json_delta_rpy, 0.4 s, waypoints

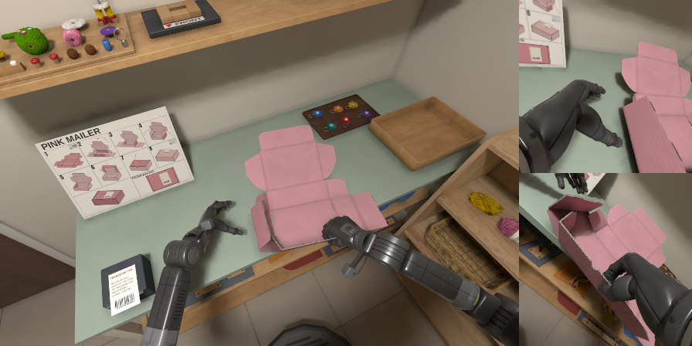R 406 -135 870, 14 5 -99, 94 32 14, 0, tips 17 42 124, 20 56 126, 6 51 124, -12 45 120, -28 51 109. L 555 141 904, 9 -76 -64, -99 -13 2, 96, tips 15 10 123, 21 -104 125, 4 -104 125, -13 -105 121, -28 -103 103. Base. Camera 169 130 1640, 58 -13 -80, -28 -96 -4

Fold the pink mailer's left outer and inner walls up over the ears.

{"right": {"position": {"x": 2.1, "y": 0.0, "z": -1.2}, "rotation": {"roll": 0.0, "pitch": 0.6, "yaw": 2.6}, "thumb": {"thumb_x": -2.1, "thumb_y": 35.9, "thumb_z": -21.0}, "index": {"index_x": -0.7, "index_y": -24.6, "index_z": -12.6}, "middle": {"middle_x": -0.5, "middle_y": -9.0, "middle_z": -4.9}, "ring": {"ring_x": 0.0, "ring_y": -0.9, "ring_z": 0.0}, "little": {"little_x": -0.1, "little_y": 0.2, "little_z": 0.0}}, "left": {"position": {"x": 0.6, "y": -0.1, "z": -0.2}, "thumb": {"thumb_x": 0.1, "thumb_y": 0.0, "thumb_z": 0.0}, "index": {"index_x": -0.1, "index_y": -0.3, "index_z": 0.4}, "middle": {"middle_x": 0.1, "middle_y": 0.2, "middle_z": 0.2}, "ring": {"ring_x": 0.1, "ring_y": 0.2, "ring_z": 0.2}, "little": {"little_x": 0.1, "little_y": -0.2, "little_z": -0.1}}}
